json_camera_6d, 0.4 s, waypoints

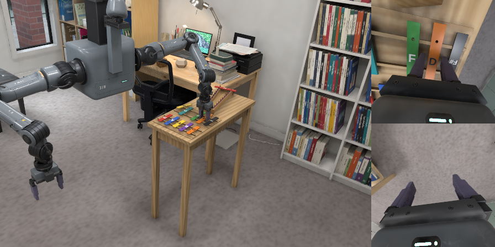R -572 281 1385, -6 87 49, 71 -31 63, 94. L 120 -39 2091, 3 81 58, 78 35 -52, 40. Base. Camera 1808, 6 -87 -49
{"right": {"position": [-0.572, 0.281, 1.385], "rotation": [-0.702, -0.383, 0.601, 0.710, -0.309, 0.633], "gripper": 0.094}, "left": {"position": [0.120, -0.039, 2.091], "rotation": [0.620, -0.471, 0.627, 0.784, 0.345, -0.516], "gripper": 0.040}, "base": [0.000, 0.000, 0.000]}

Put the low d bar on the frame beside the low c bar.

{"right": {"position": [-0.572, 0.281, 1.385], "rotation": [-0.702, -0.383, 0.601, 0.710, -0.309, 0.633], "gripper": 0.094}, "left": {"position": [0.120, -0.038, 2.092], "rotation": [0.620, -0.475, 0.624, 0.784, 0.343, -0.518], "gripper": 0.014}, "base": [0.000, 0.000, 0.000]}
